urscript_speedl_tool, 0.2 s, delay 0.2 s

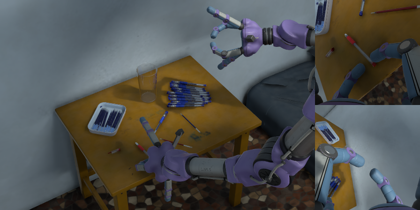R 157 1095 1516, -98 16 14, 11 -20 97, 22, tips 0 -21 163, 146 0 157, 0 21 163, -146 0 157. L -53 1405 1238, -30 67 69, 91 -1 41, 22, tips 0 21 163, 146 0 158, 0 -21 163, -146 0 158. Camera 1420, -2 68 73, 100 3 0

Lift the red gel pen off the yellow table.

speedl(in_tool([0.000, 0.000, 0.000, 0.00, 0.00, 0.00]), a=5) # right
rq_move(226) # right
set_thumb([0.000, 0.000, 0.000]) # right
set_index([0.000, 0.000, 0.000]) # right
set_middle([0.000, 0.000, 0.000]) # right
set_ring([0.000, 0.000, 0.000]) # right
speedl(in_tool([0.000, 0.000, 0.000, 0.00, 0.00, 0.00]), a=5) # left
rq_move(226) # left
set_thumb([0.000, 0.000, 0.000]) # left
set_index([0.000, 0.000, 0.000]) # left
set_middle([0.000, 0.000, 0.000]) # left
set_ring([0.000, 0.000, 0.000]) # left
